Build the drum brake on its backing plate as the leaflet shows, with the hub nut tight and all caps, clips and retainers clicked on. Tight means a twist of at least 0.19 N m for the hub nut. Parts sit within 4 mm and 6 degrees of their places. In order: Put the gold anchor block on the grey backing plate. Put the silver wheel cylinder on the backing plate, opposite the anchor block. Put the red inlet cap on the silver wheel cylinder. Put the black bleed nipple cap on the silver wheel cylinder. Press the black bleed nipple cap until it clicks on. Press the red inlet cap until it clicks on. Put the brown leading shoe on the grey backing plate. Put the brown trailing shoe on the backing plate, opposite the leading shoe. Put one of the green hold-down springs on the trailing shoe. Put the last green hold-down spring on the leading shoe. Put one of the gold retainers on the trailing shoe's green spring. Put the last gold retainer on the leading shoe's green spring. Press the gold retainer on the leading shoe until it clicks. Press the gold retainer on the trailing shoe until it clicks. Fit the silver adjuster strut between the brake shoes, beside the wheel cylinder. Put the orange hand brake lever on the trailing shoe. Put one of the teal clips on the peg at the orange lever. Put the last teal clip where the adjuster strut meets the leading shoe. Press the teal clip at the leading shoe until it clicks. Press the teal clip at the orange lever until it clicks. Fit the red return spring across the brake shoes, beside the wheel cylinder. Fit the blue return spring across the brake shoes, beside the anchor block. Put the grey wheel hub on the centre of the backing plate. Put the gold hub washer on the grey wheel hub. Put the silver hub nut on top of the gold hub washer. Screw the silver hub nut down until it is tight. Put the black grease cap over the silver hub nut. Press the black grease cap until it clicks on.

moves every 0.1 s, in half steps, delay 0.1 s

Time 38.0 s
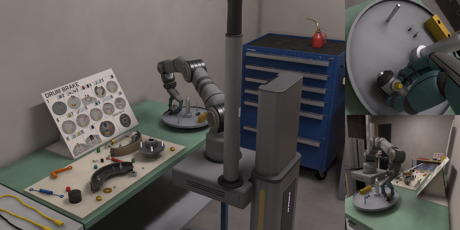C523 R495692735468593517579536451020t513524605i520556604m505556605e519624667

Rt500499500i500502500m500502500
Rt500499500i500503500m500503500
Rt500499500i501504501m500504501
Rt500494500i501509501m500507501
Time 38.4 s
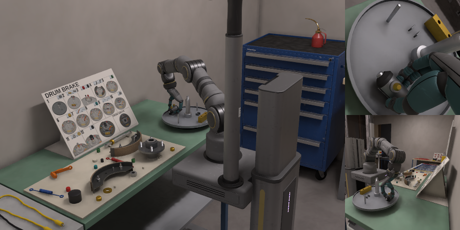C523 R495692735468593517579536451023t513521605i520556604m505557605e519624667

Rt500491499i501513501m500511500
Rt500493499i500516501m500512500
R500502500i500508500m500509500
Rt500499500i499499500m500500501
